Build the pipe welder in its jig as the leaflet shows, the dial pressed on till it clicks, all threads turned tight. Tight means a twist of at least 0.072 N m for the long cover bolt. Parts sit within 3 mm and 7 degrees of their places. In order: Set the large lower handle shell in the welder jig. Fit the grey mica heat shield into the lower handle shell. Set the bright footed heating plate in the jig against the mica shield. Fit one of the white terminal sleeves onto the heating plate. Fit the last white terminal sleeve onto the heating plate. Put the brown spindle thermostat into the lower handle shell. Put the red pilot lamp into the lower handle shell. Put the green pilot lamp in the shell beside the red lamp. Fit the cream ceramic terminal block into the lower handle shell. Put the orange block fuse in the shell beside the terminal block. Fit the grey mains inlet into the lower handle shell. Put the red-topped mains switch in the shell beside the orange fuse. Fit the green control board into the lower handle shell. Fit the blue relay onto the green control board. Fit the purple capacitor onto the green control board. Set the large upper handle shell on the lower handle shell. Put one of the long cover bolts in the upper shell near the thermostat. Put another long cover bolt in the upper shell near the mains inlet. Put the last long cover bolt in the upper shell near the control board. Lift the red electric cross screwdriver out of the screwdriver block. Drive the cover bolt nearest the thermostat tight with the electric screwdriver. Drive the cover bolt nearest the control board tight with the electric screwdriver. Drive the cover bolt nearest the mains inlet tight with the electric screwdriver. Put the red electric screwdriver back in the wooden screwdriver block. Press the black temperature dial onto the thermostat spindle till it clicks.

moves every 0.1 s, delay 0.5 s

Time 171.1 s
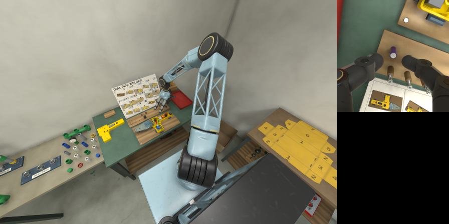C551 R494705444500600500436500423028t500473676i530625657m500524678r470625657e551556383

Rm500502501
Rt500500501m500500501
Rt500504500m500496500
Rt500506500m500495500
Rt500506500m500495500
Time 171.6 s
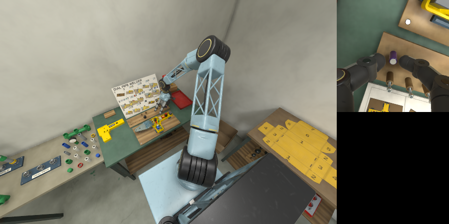C551 R494710444500600500437500422020t500477675i530623658m500520677r470624657e550559385

Rt500506500m500495500
Rt500506500m500495500
Rt500502499i500500501m500497499r500499500
Rt500504497i500497503m500492496r500497503
Rt500505497i500493506m500490495r500493506
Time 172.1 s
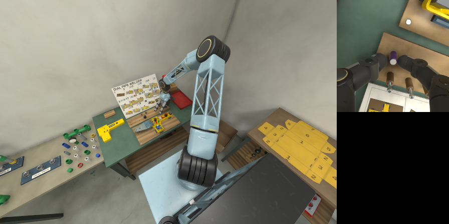C551 R494710444500600500437500422014t500480676i530624657m500517678r470625657e550559385

Rt500507497i500493506m500490496r500493506
Ri500492506r500491508
Ri500492506r500492506
Rt500506498i500492506r500494504
R500498500i500492505r500495504
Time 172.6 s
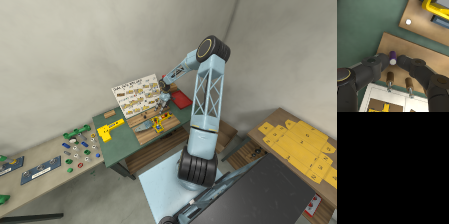C551 R494710444500600500437500422009t500483676i530623658m500515678r470624658e550559385

R500489499i500492505r500495503
R500479499i500492505r500496503
R500468499i500492505r500497502
R499464497500499500500i500492504r500498501
R498470489499495500500i500495502r500501499e509482485
